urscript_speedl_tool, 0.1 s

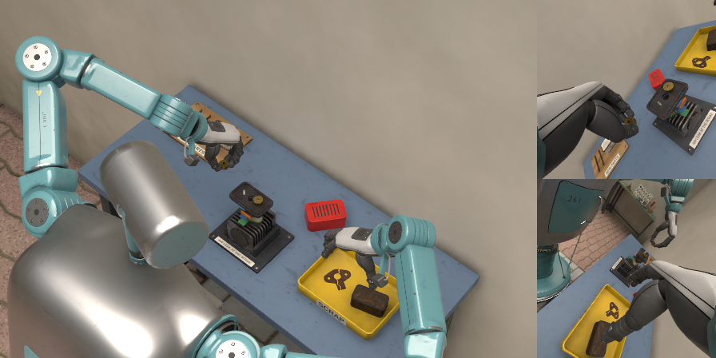R 177 1497 976, -1 100 0, -76 -1 65, 96, tips 15 -11 123, 21 104 124, 4 104 125. L -80 1485 1232, 0 100 0, -86 0 -51, 14, tips 15 -33 124, 22 -61 125, 4 -61 125. Base. Camera 1680, 1 78 63, 100 -1 0

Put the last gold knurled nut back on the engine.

speedl(in_tool([0.000, 0.000, 0.000, 0.00, 0.00, 0.00]), a=5) # right
rq_move(0) # right
set_thumb([0.000, 0.000, 0.000]) # right
set_index([0.000, 0.000, 0.000]) # right
set_middle([0.000, 0.000, 0.000]) # right
speedl(in_tool([0.073, -0.003, -0.038, 0.00, 0.03, -2.18]), a=5) # left
rq_move(255) # left
set_thumb([0.000, 0.000, 0.000]) # left
set_index([0.000, 0.000, 0.000]) # left
set_middle([0.000, 0.000, 0.000]) # left
set_base([0.000, 0.000, 0.00])
